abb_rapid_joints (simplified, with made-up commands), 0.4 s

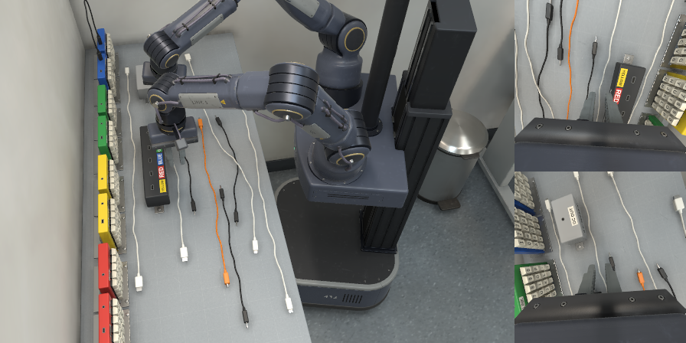R joints -32 57 6 63 -42 83 -46, 547 12 102, 14 -34 -93, -99 -10 -12, 17. L joints 16 25 23 96 -35 67 -48, 475 255 100, 2 4 -100, 93 36 4, 17. Torso joints 439. Base. Camera 203 1063 1123, 5 -61 -79, -100 -9 0
T_ROB_R: MoveAbsJ [-32.1,56.8,6.2,62.7,-42.3,82.8,-45.8], v10, fine, tool0;
T_ROB_R: g_MoveTo 16.9;
T_ROB_L: MoveAbsJ [15.8,24.9,23.3,95.5,-35.4,66.8,-47.7], v10, fine, tool0;
T_ROB_L: g_MoveTo 16.9;
Set_torso [439.2];
Set_base [0.0,0.0,0.0];

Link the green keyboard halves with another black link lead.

T_ROB_R: MoveAbsJ [-37.6,63.4,5.5,62.4,-45.8,87.4,-49.7], v150, fine, tool0;
T_ROB_L: MoveAbsJ [19.0,23.1,19.8,102.7,-41.4,65.1,-51.9], v200, fine, tool0;
Set_base [0.1,0.0,0.0];
